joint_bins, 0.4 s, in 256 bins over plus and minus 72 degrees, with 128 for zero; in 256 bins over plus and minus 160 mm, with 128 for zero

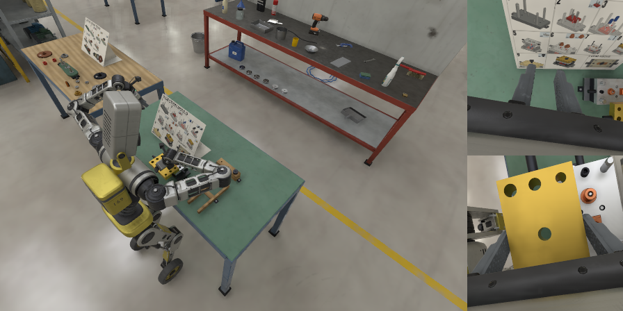R joints 89 27 -95 137 -107 59 25, 247 40 983, 1 50 -87, 100 -1 0, 96. L joints 100 87 -65 120 -83 92 23, 389 358 1170, 49 -10 -87, -21 -98 0, 28. Torso joints 435. Base. Camera -158 -758 2108, 51 39 -77, 67 -74 7

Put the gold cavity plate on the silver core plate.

127 128 128 119 133 126 118 194 128 128 128 128 128 128 128 64 128 128 128 128
